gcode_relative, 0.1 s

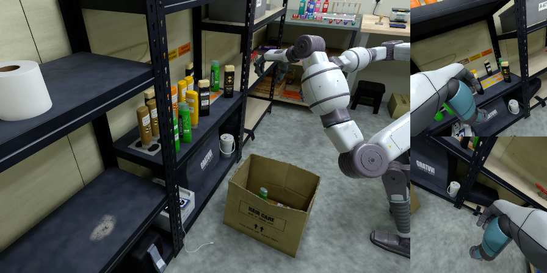R 722 -222 577, -15 0 -99, 99 0 -15, 60, tips 21 18 153, 30 98 154, 6 98 154. L 799 365 907, 26 -27 -93, -96 0 -27, 60, tips 21 -17 153, 30 -98 154, 6 -98 154. Base. Camera 377 1468 1339, 48 -68 -55, -82 -57 0

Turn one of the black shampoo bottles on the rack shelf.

T1 G91 G1 X0.0 Y0.0 Z0.0 A0.0 B0.0 C0.0 S60.3
T2 G91 G1 X0.0 Y0.0 Z0.0 A0.0 B0.0 C0.0 S60.4
M100 (base) 14.2 14.5 0.6
